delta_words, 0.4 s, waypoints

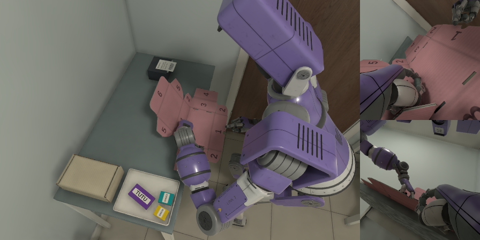R 249 996 612, -92 37 -13, -37 -93 -5, 0, tips 33 78 94, 28 110 121, 5 40 64, -10 38 59. L 7 923 537, -27 96 12, -31 4 -95, 0, tips 32 -78 95, 29 -110 121, 6 -40 64, -10 -37 58. Base. Camera 1670, 0 83 56, 100 1 0

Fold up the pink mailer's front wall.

R left 14 down 20 near 7 tipnear 1 tipleft 8t500500500i500500500m500500500r500500501 L left 6 down 23 near 12t501499499i500500500m500500500r500500500 B500500500
